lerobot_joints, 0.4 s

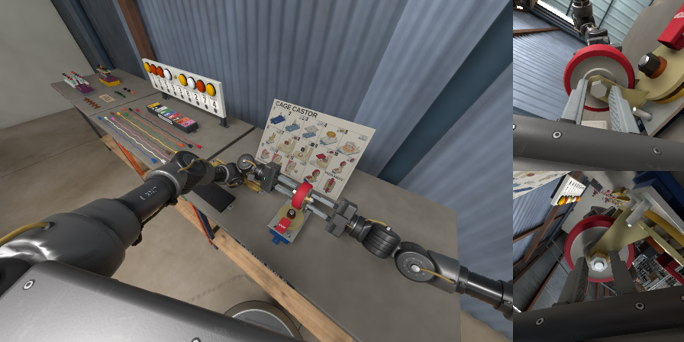R joints 47 51 -89 114 17 8 0, 492 -89 110, 43 90 0, -55 27 -79, 29. L joints 69 11 -128 46 70 65 -137, 526 -18 109, -42 -91 1, -25 11 -96, 29. Torso joints 740. Base. Camera 129 19 597, 68 16 -72, 23 -97 0
{"right_j1.pos": 46.7, "right_j2.pos": 51.0, "right_j3.pos": -89.1, "right_j4.pos": 113.6, "right_j5.pos": 16.8, "right_j6.pos": 7.8, "right_j7.pos": -0.1, "right_grip.pos": 26, "left_j1.pos": 69.2, "left_j2.pos": 10.5, "left_j3.pos": -128.4, "left_j4.pos": 46.2, "left_j5.pos": 70.0, "left_j6.pos": 65.3, "left_j7.pos": -137.1, "left_grip.pos": 26, "t1.pos": 739.5, "forward.pos": 0.0, "left.pos": 0.0, "turn_left.pos": 0.0}

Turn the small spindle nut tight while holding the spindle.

{"right_j1.pos": 45.1, "right_j2.pos": 55.6, "right_j3.pos": -88.9, "right_j4.pos": 115.7, "right_j5.pos": 17.4, "right_j6.pos": 10.7, "right_j7.pos": 0.1, "right_grip.pos": 26, "left_j1.pos": 67.2, "left_j2.pos": 13.1, "left_j3.pos": -120.9, "left_j4.pos": 43.7, "left_j5.pos": 68.0, "left_j6.pos": 73.3, "left_j7.pos": -136.5, "left_grip.pos": 26, "t1.pos": 739.6, "forward.pos": 0.0, "left.pos": 0.0, "turn_left.pos": 0.0}
